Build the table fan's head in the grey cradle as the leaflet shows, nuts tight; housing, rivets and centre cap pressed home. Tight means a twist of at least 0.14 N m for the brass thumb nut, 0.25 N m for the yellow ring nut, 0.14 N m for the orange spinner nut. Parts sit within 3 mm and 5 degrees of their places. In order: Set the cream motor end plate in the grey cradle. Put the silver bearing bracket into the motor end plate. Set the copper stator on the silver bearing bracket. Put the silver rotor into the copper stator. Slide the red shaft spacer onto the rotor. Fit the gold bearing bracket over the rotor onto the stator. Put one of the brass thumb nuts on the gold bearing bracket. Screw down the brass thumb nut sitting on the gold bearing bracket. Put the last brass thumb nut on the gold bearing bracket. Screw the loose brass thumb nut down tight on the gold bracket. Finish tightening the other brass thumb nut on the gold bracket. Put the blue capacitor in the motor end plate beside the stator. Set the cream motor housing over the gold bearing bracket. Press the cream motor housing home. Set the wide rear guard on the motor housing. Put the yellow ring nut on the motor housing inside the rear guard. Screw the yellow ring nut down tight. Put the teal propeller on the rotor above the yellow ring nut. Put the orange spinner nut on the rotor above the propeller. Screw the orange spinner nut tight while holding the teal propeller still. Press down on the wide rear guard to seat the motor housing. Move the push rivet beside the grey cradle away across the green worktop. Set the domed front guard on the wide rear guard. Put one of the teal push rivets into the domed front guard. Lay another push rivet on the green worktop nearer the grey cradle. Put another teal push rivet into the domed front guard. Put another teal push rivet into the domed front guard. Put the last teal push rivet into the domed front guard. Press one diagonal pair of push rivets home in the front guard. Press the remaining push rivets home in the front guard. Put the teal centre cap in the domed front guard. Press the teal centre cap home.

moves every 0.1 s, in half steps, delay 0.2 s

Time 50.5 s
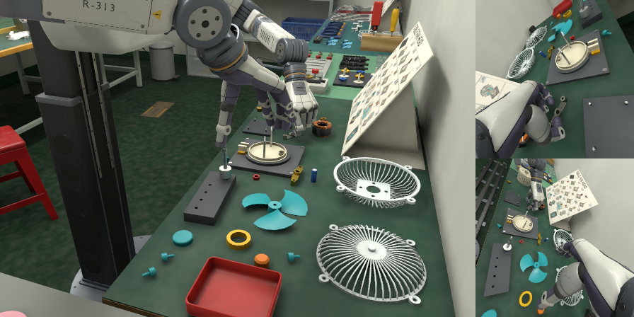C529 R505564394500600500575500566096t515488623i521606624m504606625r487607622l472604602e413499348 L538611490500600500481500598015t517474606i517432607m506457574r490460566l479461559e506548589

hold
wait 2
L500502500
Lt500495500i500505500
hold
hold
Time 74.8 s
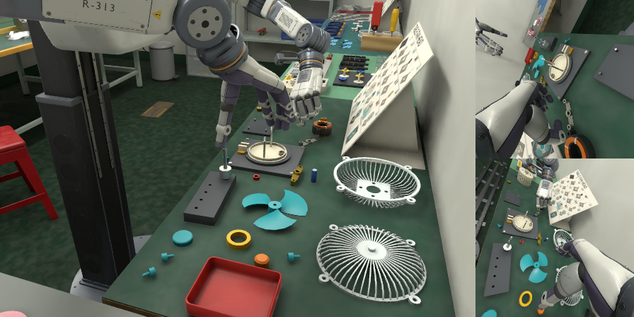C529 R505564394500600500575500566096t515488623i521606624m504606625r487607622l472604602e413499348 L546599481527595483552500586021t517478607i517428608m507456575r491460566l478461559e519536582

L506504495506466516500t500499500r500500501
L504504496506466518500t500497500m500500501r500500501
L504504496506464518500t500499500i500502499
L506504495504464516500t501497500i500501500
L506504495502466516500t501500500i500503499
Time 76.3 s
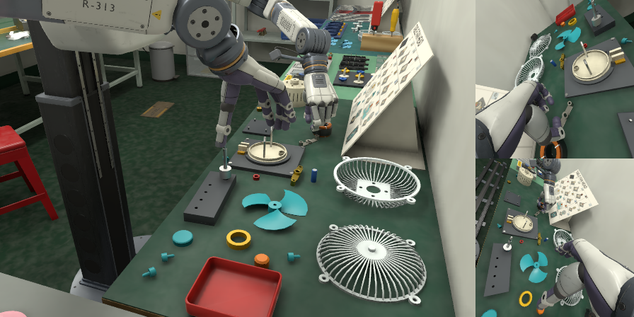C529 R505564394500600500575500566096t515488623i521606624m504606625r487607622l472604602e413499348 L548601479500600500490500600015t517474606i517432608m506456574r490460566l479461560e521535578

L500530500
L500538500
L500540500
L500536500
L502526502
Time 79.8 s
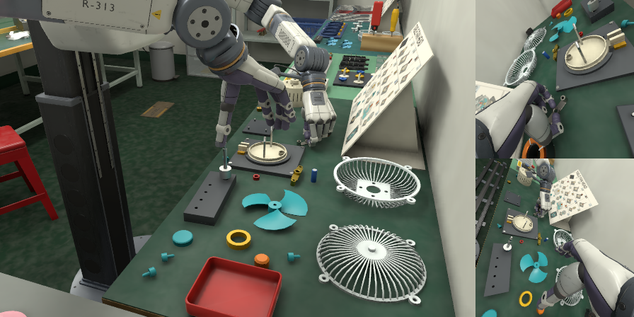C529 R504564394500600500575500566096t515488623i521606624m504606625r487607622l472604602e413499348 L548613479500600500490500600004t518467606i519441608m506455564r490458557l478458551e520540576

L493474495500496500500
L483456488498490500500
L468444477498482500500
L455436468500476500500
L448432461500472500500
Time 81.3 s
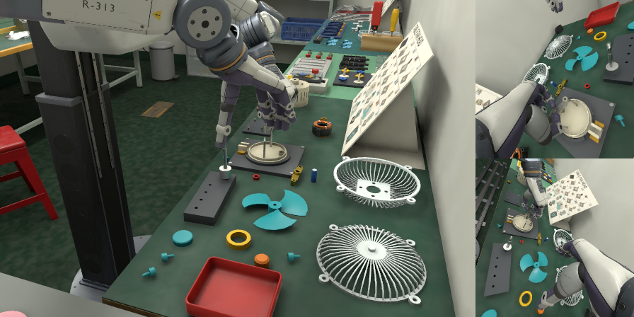C529 R505564394500600500575500566096t515488623i521606624m504606625r487607622l472604602e413499348 L520591458500600499440500580004t518467607i519441608m506455563r490457556l478458551e521550560

hold
hold
L500500500500498502500
L500500500500494504500
L500500500499490506500
L502500502497488508500
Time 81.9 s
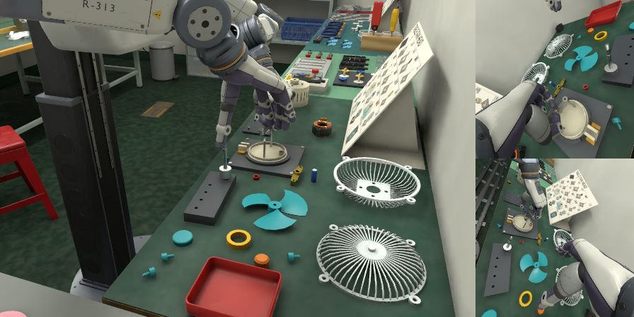C529 R505564394500600500575500566096t515488623i521606624m504606625r487607622l472604602e413499348 L519592457500600500439500579004t518467607i519441608m506455563r490457556l478458551e521551559

L502500502495484511500
L502500504495482513500
L502500502497484512500
L502500502497486510500
L500500500497490506500
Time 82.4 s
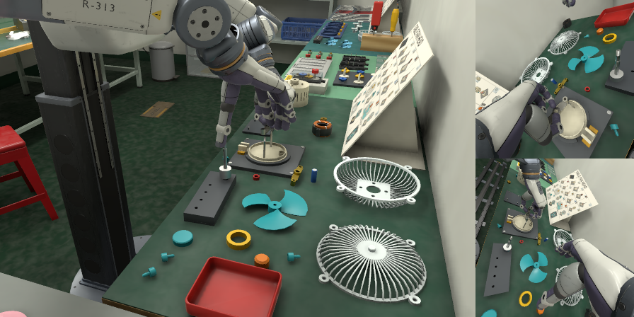C529 R505564394500600500575500566096t515488623i521606624m504606625r487607622l472604602e413499348 L519592458492600496430497571004t518467607i519441608m506455563r490457556l478458551e519553559

L500500502498492504500
hold
hold
hold
L502502500500500502500
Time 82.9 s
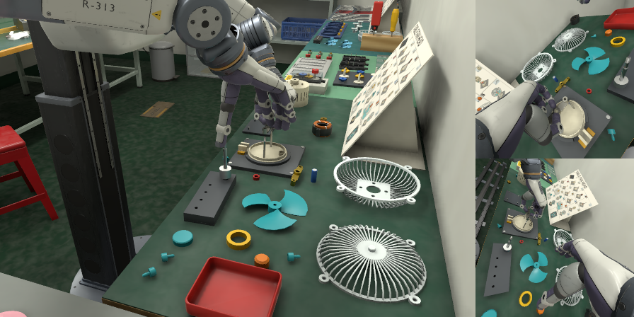C529 R505564394500600500575500566096t515488623i521606624m504606625r487607622l472604602e413499348 L519592458486599494424494565004t518467607i519441608m506455563r490457556l478458551e518554560

L502504498500500504500
L502508498
L500510500500502502500
L500512500
L500512500
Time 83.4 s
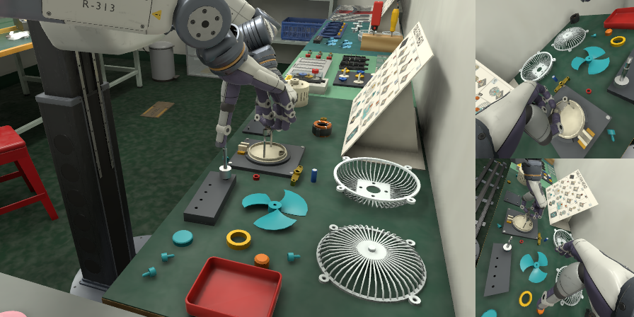C529 R505564394500600500575500566096t515488623i521606624m504606625r487607622l472604602e413499348 L519593458485599494425492565004t518467607i519441608m506455563r490457556l478458551e518554559

L500512500
L500512500
L500512500
L500512500
L500512500
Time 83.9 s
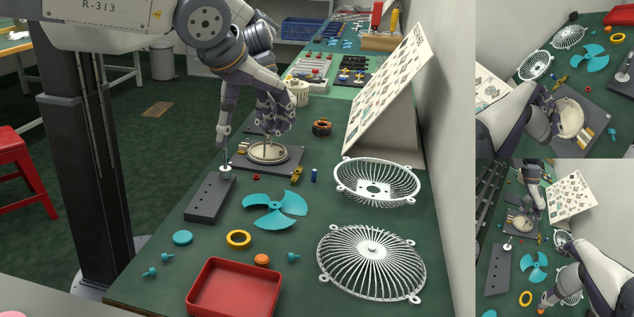C529 R505564394500600500575500566096t515488623i521606624m504606625r487607622l472604602e413499348 L520596458484599494425492566004t518467607i519441608m506455563r490457556l478458551e517555560

L500512500
L500512500
L500512500
L500512500
L500512500
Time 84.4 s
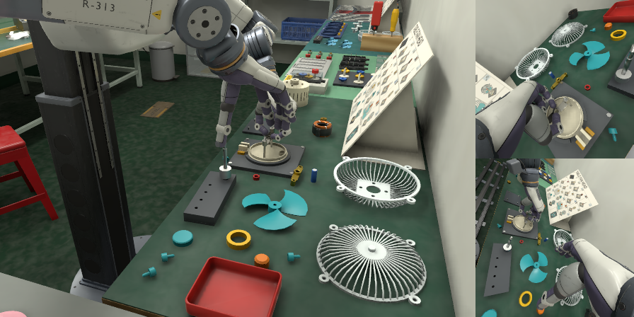C529 R505564394500600500575500566096t515488623i521606624m504606625r487607622l472604602e413499348 L520599458484599494425492566004t518467607i519441608m506455563r490457556l478458551e516556560

L500512500
L500512500
L500512500
L500512500
L500512500
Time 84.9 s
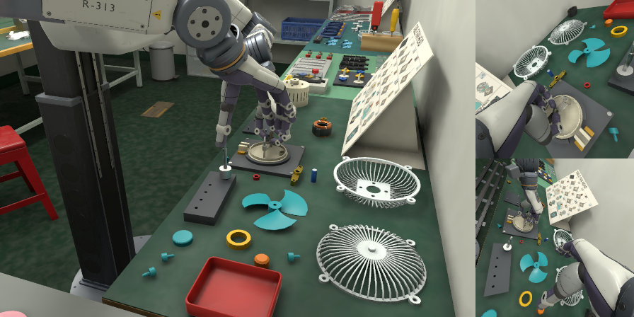C529 R505564394500600500575500566096t515488623i521606624m504606625r487607622l472604602e413499348 L520602458484599494425492566004t518467607i519441608m506455563r490457556l478458551e515557561

L500512500
L500512500
L500512500e500498500
L500510500
L500510500
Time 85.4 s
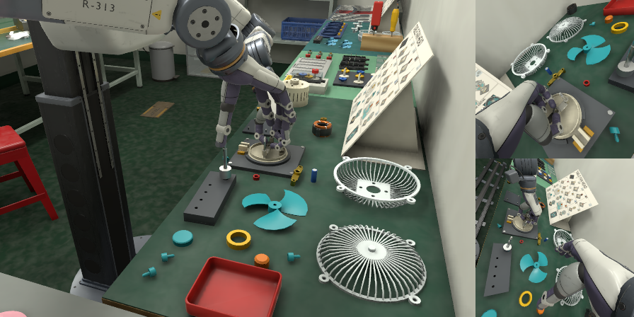C529 R505564394500600500575500566096t515488623i521606624m504606625r487607622l472604602e413499348 L520605458484599494425492566004t518467607i519441608m506455563r490457556l478458551e514558561

hold
hold
L500500500
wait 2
Lt500499499i500502499
Lt499500500i500501500
Lt500502500i500498500
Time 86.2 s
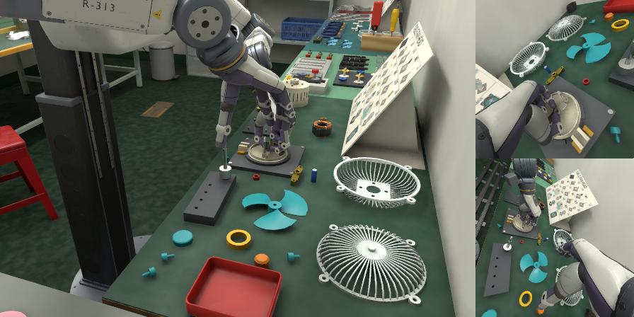C529 R505564394500600500575500566096t515488623i521606624m504606625r487607622l472604602e414499348 L520607458484599494425492566004t518467607i519442608m506455563r490457556l478458551e514558561

Lt500505500i500495500
Li499494500m500500501
Lt500502500m500501505r500502504l500501501
Lm500500506r500501503l501503504
Lt500499500m500500506r500502507l501502506
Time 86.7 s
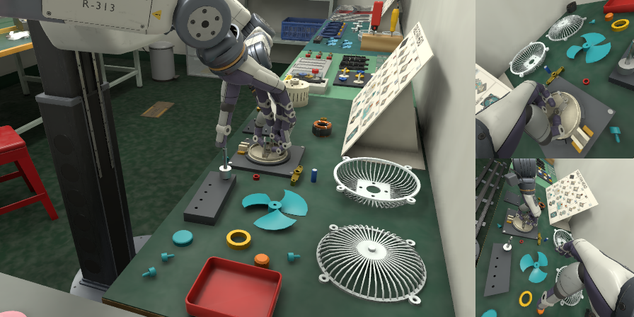C529 R505564394500600500575500566096t515488623i521606624m504606625r487607622l472604602e414499348 L519607458484599494425492566011t518472607i518437608m506455564r490457556l478458551e514558561

L500498500m500500505l500501504
L500492500m500501504r500500504l500500503
L500478500m500501503r500500502
L500458500r500500502l501500502
L500438500m500500501
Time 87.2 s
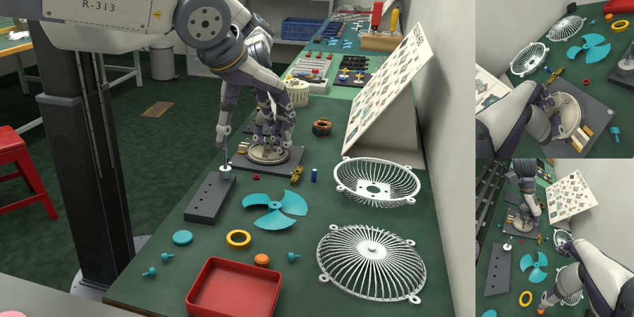C529 R505564394500600500575500566096t515488623i521606624m504606625r487607622l472604602e414499348 L519606458484599494425492566010t518471607i518435608m506456573r490459564l478460557e514558561

L500426500
L500432500r500500501l500501501
L502446500e519476492
L500466500e516482494
hold
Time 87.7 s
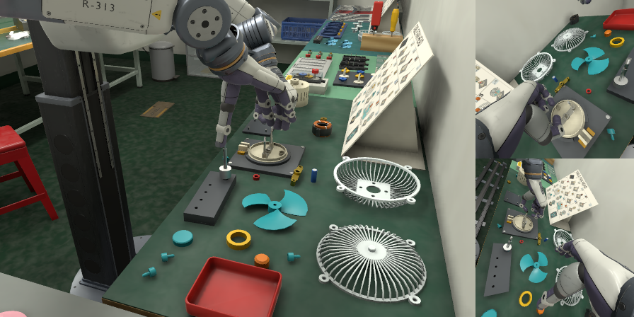C529 R505564394500600500575500566096t515488623i521606624m504606625r487607622l472604602e414499348 L519591458484599494425492566010t518471607i518435608m506456574r490460566l478461559e518554560

hold
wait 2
Lt500500501i499499502m500500501
Lt500506509i499491511m499499512
Lt501520516i500475517m498486535
Lt501533516i503466514m497464547
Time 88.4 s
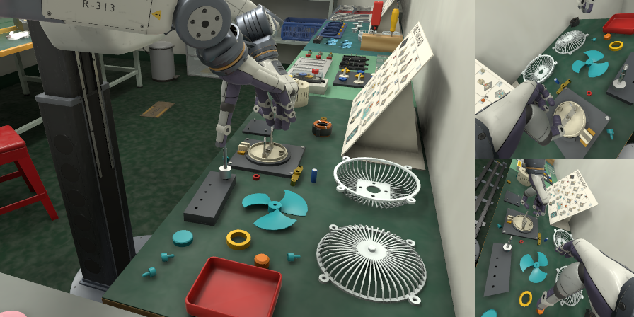C529 R505564394500600500575500566096t515488623i521606624m504606625r487607622l472604602e413499348 L519588458484599494425492566011t518471607i517435609m506456574r490460566l478461560e520552559

Lt499533508i504469504m501443538
Lt497523501i506484499m502455518
Lt497511498i505494498m502472502
Lt498504499i503497499m501487499
hold
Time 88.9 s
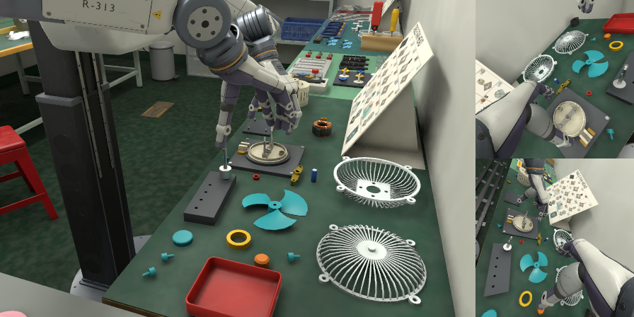C529 R505564394500600500575500566096t515488623i521606624m504606625r487607622l472604602e413499348 L519588458484599494425492566095t517510624i522397625m506403626r490460566l478461560e520552559

Lt499498500i500501500m500503500
L509502507500498500500t499489501i500511500m500513500
L520504518500496498500t500487501
L540510538502494496500t500486501m500512500
L562516556503492492500t500494500m500505500
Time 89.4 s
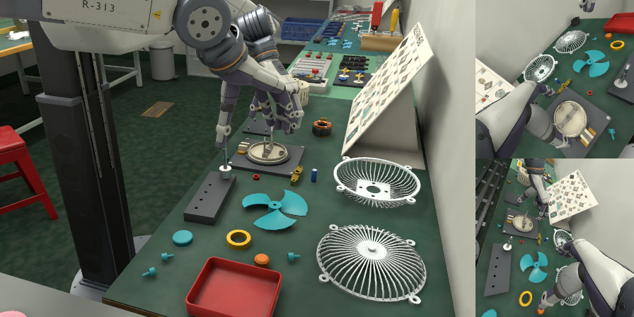C529 R505564394500600500575500566096t515488623i521606624m504606625r487607622l472604602e413499348 L521588459484599494425492565087t515506624i523405627m506403625r490460566l478461560e520552560

L577520571505490491500m500501500
L582520576503490492500t500494500i500504500m500503500r500500499l501499499
L584520578503490490500t500498500i500501500m500501500r501500500l501500500e484470566
L584522576505490489500t500494500i500503500m500503500r500500499l501500499e486470558
L582522574505490489500t500501500m500500501r500500501l500500501
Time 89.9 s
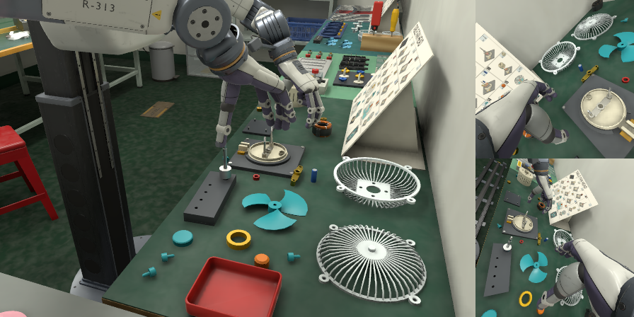C529 R505564394500600500575500566096t515488623i521606624m504606625r487607622l472604602e413499348 L538592475491600496419495559069t515495624i523410625m506411625r490460566l479461559e517548573

L580520573505490491500m500500501
L564516558503492494500m500499500
L544510540504494496500
L522506522
hold
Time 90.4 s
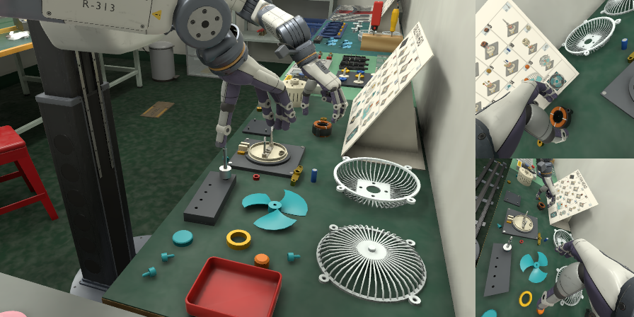C529 R505564394500600500575500566096t515488623i521606624m504606625r487607622l472604602e413499348 L557597492498600499415499552067t515494624i523412625m506412626r490460567l479461560e513542585

L502500502500500498500
hold
hold
L500510500
L500520498
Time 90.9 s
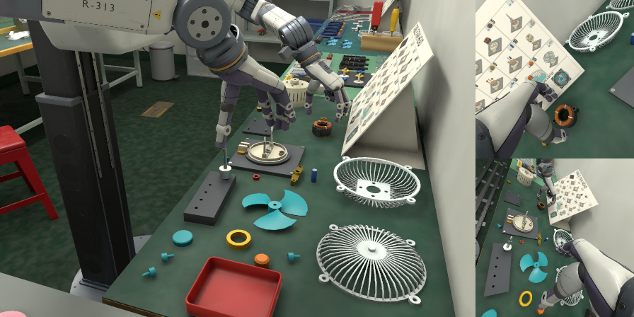C529 R505564394500600500575500566096t515488623i521606624m504606625r487607622l472604602e413499348 L559597494500600500415500552068t515494624i523412625m506411625r490460567l479461560e513541586

L500532498500498500500
L500538498
L500536500
L500526500
L500514500
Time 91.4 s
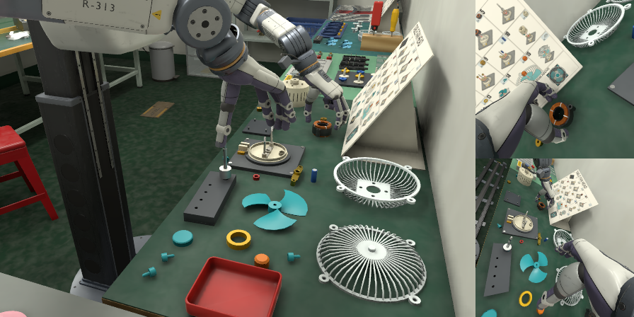C529 R505564394500600500575500566096t515488623i521606624m504606625r487607622l472604602e414499348 L559604494500600500414500551068t515494624i523412625m506411625r490460567l479461560e512544585

L500506500
hold
L500502500
Lt500495500i500505500m500505500
hold
Lt500495500i500505500m500505500
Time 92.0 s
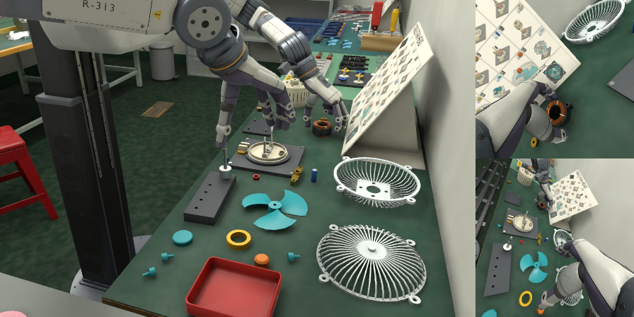C529 R505564394500600500575500566096t515488623i521606624m504606625r487607622l472604602e414499348 L559607494500600500414500551068t515494624i523412625m506411625r490460567l479461560e511545585

Lt500496500i500505500m500505500
Lt500496500i500505500m500505500
Lt500496500i500505500m500505500
Lt500496500i500505500m500505500
Lt500501500i500505500m500505500
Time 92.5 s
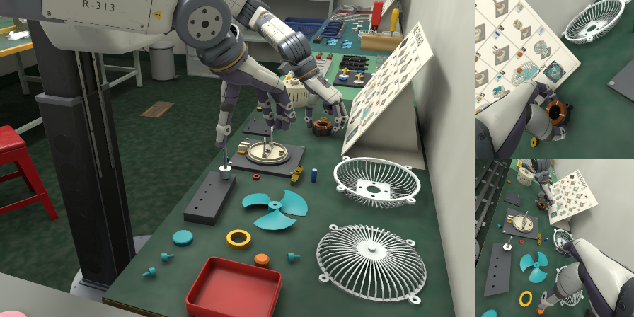C529 R505564394500600500575500566096t515488623i521606624m504606625r487607622l472604602e414499348 L559607494500600500414500551054t515488624i523420625m506419625r490460567l479461560e511545585

Li501500500m500505500
Lt500496500i500501500m500501500r500500499l500500499
Lt501488499i500503500m500502499r500500497l500500498
Lt501482498i499506499m500504498l501500497
Lt501484498i499506499m500506498r500500497
Lt501485498i499509499m500509498r500500497l501499497
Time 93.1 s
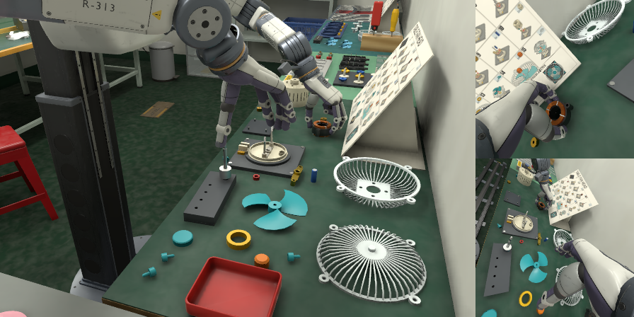C529 R505564394500600500575500566096t515488623i521606624m504606625r487607622l472604602e414499348 L559607494500600500414500551049t515487625i524423625m506423626r490460566l478461559e511545585

Lr500500497
Lr500500497l500500498
Lr500500497l500500498
hold
Lt500485498r500499497l500499498
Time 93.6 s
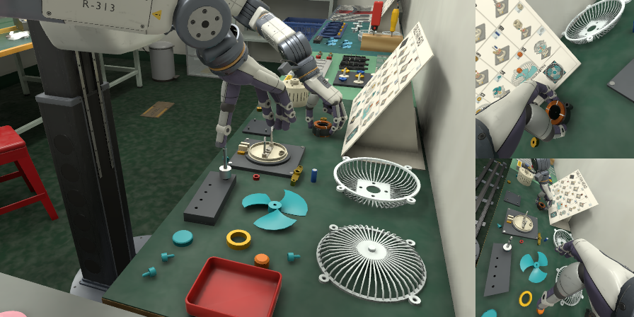C529 R505564394500600500575500566096t515488623i521606624m504606625r487607622l472604602e413499348 L559607494500600500414500551047t515485624i524424626m506423625r490460560l479460555e511545585

hold
L500498500
L500494500r500499498l500499498
L498484496
L491472491e510488499
L476462478500496500500r499498499
L456454460500494500500
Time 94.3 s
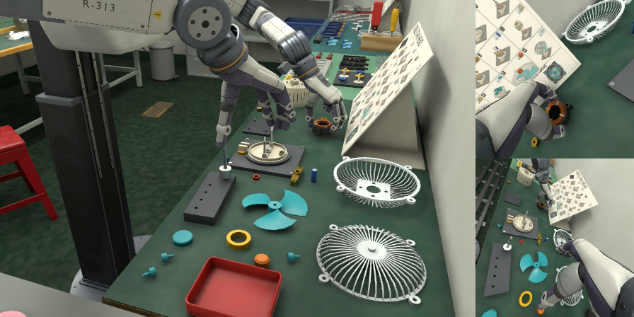C529 R505564394500600500575500566096t515488623i521606624m504606625r487607622l472604602e414499348 L559606494500600500414500551047t515485624i524424626m506423625r490458556l478459551e511545585

L438446444500492500500
L429444435500490500500
L425448431500490500500
L423450431502490500500e524522421
L421456431502490500500e523522409
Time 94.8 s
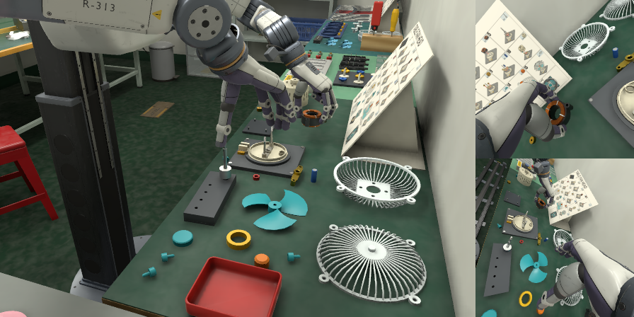C529 R505564394500600500575500566096t515488623i521606624m504606625r487607622l472604602e413499348 L547594483500600499411500546047t515485624i524424626m506423625r490457556l478458551e515547578

L421464429500488500500e518526400
L423480429500490502500e508532397
L427494433500490502500e498530400
L443506447500492500500
L463512468
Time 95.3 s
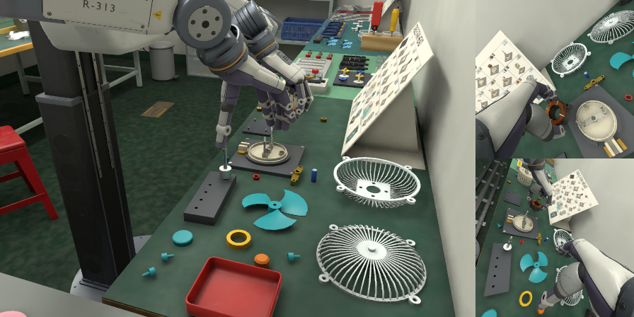C529 R505564394500600500575500566096t515488623i521606624m504606625r487607622l472604602e414499348 L527584465500600500407500537047t515485624i524424626m506423625r490457556l478458551e520554555

L483510486500498500500t502484498m500507499
L493504495
hold
hold
L500500500
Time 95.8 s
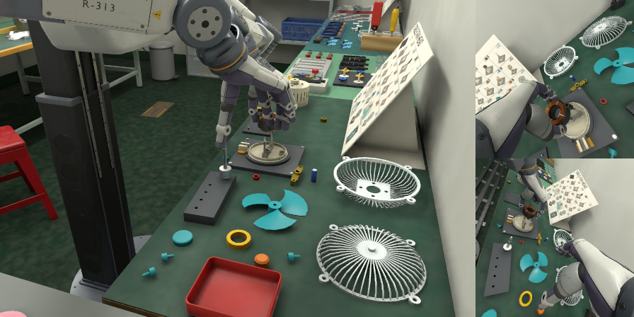C529 R505564394500600500575500566096t515488623i521606624m504606625r487607622l472604602e414499348 L519586457500600500406500534047t515485624i524424626m506423626r490457556l478458551e518558544

L500502500
L500506500500498500500
L502510502
L500510500
L500510500
L500510500
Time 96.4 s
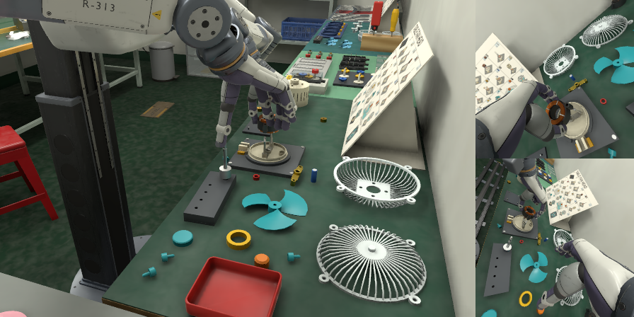C529 R505564394500600500575500566096t515488623i521606624m504606625r487607622l472604602e413499348 L519587457500600500406500533047t515485624i524424626m506423626r490457556l478458551e518558544

L500512500
L500512500
L500512500
L500510500
L500510500
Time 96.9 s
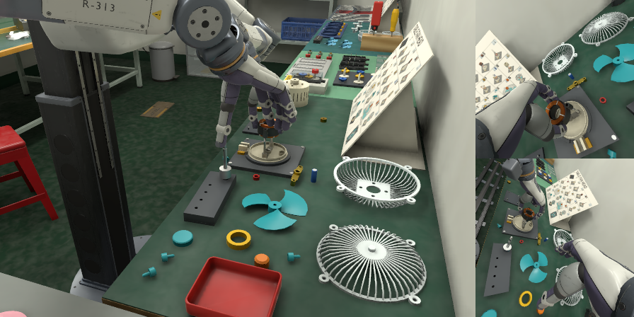C529 R505564394500600500575500566096t515488623i521606624m504606625r487607622l472604602e413499348 L519590457500600500406500533047t515485624i524424626m506423626r490457556l478458551e517559544

L500510500
L500512500
L500510500
L500510502
L500510500
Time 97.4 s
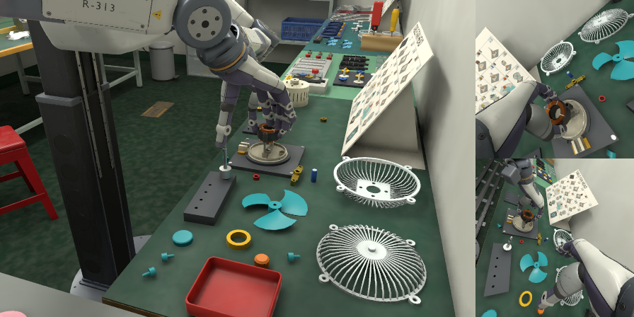C529 R505564394500600500575500566096t515488623i521606624m504606625r487607622l472604602e413499348 L519593457500600500406500533047t515485624i524424626m506423626r490457556l478458551e516560545

L500512500
L500510500
L500510500
L500510500
L500512500
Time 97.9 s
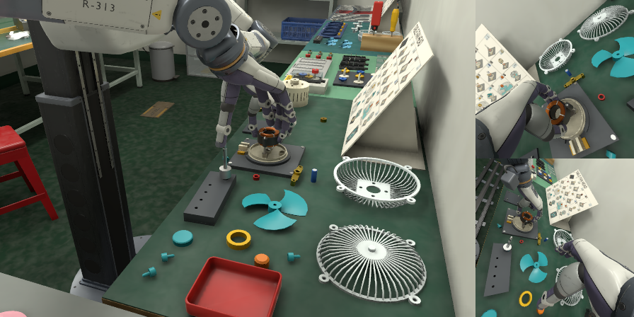C529 R505564394500600500575500566096t515488623i521606624m504606625r487607622l472604602e413499348 L519596457500600500406500533047t515485625i524424626m506423626r490457556l478458551e515561546

L500512500e502498502
L498510500
L500510500
L500510500
L500508500
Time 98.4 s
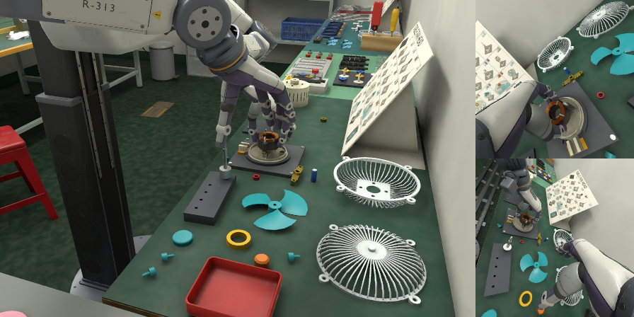C529 R505564394500600500575500566096t515488623i521606624m504606625r487607622l472604602e413499348 L519599457500600500406500533047t515485625i524424626m506423626r490457556l478458551e515562546

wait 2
L500502500t500488499i500506499m500506499
Lt500496500i500502500m500502500
Lt500501500i500499500m500499500
Lt500503500i500496500m500497500
Lt500505500i500495500m500495500
Lt500507500i500491500m500491500r500502504l500501504
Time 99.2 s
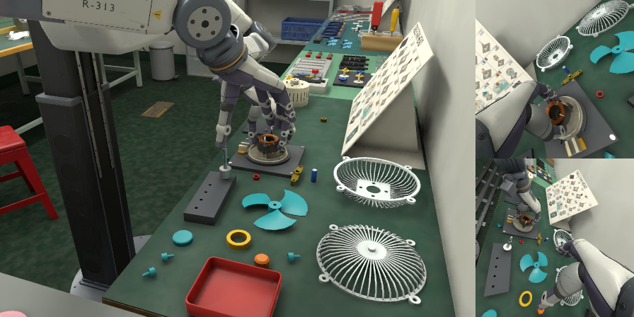C529 R505564394500600500575500566096t515488623i521606624m504606625r487607622l472604602e413499348 L519600457500600500406500533049t515487625i524423626m506423626r490457556l478458551e514562547

Lt500504500i500494500m500494500r500501503l500501503
Lt500501500r500502507l501502506
L500498500r500501504l500500503
L500494500r500500504l500500503
L500484500r500500502l500500502
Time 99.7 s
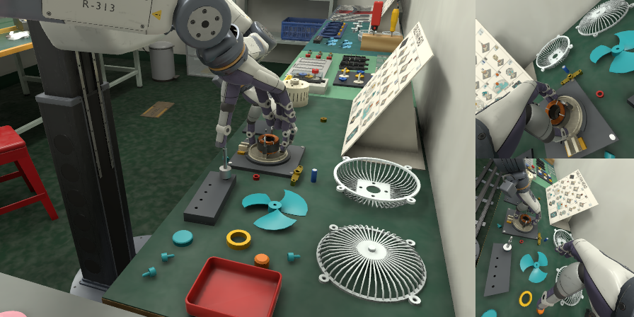C529 R505564394500600500575500566096t515488623i521606624m504606625r487607622l472604602e413499348 L519601457500600500406500533063t515493625i524414626m506414626r490458560l478460554e514562547

L500464500r500500502
L500446500r500500502
L500444500r500500502l501500501
L500456500
L500476500r500501501
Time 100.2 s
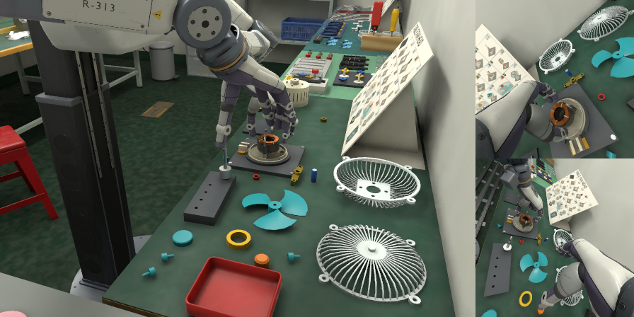C529 R505564394500600500575500566096t515488623i521606624m504606625r487607622l472604602e413499348 L519594457500600500406501533062t515492625i524414626m506414626r490459564l478460558e516561546

Ll500501501
hold
L500500500
hold
Li499499500m500501499l501500500
Lt500505500i498494500m499513495
Lt500512500i495487500m499531481
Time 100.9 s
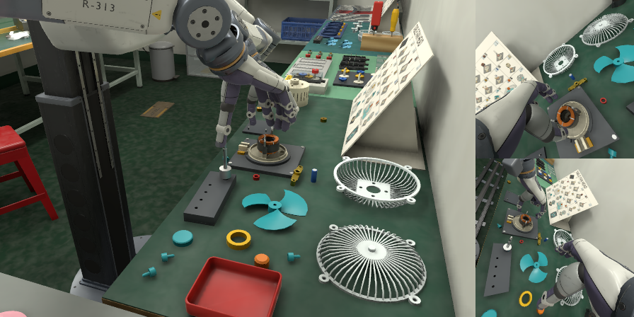C529 R505564394500600500575500566096t515488623i521606624m504606625r487607622l472604602e413499348 L519588457500600500406500533062t515492625i524414626m506414626r490460566l478461560e517559544

Lt500517499i494483499m499537463
Lt500516498i493486498m500528459
Li497493498
Li497498499m501503485
Lm501501493
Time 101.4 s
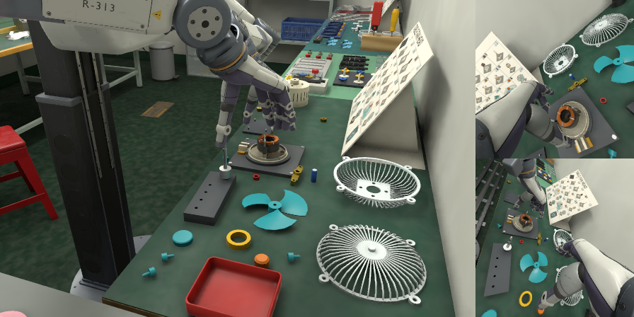C529 R505564394500600500575500566096t515488623i521606624m504606625r487607622l472604602e413499348 L519588457500600500406500533070t515510624i517395624m505455585r490460566l479461560e517559544

Li499498499
Lt500498501i500501501m500500498
L495498494500502500500t500483501i500512501e505494493
L489494487500504500500i500512501
L477490470500506500500t501487500i500513500
